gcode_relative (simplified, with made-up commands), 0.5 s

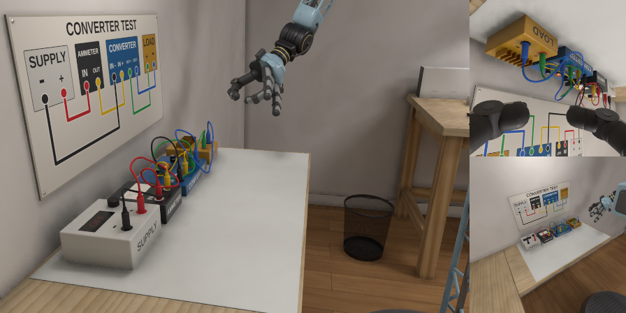R 605 -162 167, 48 65 -59, -80 60 0, 36, tips 0 -30 158, 30 124 157, 0 29 160, -30 125 157. Camera 333 932 408, 24 -91 -35, -97 -26 0

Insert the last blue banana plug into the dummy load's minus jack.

G91 G1 X-49.4 Y-2.2 Z35.0 A0.0 B0.0 C0.0 S40.0
